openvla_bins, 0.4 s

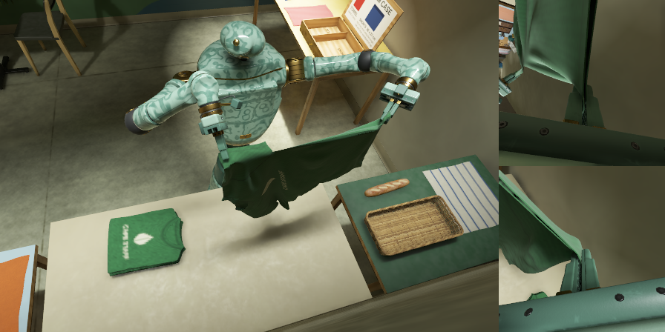R -72 -32 851, 29 95 14, -11 18 -98, 3. L 453 -157 953, -56 82 -13, 77 46 -43, 3. Base. Camera 2293, 8 -51 -86

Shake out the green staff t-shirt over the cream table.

128 128 128 128 128 128 8 128 128 128 128 128 128 7 128 128 128
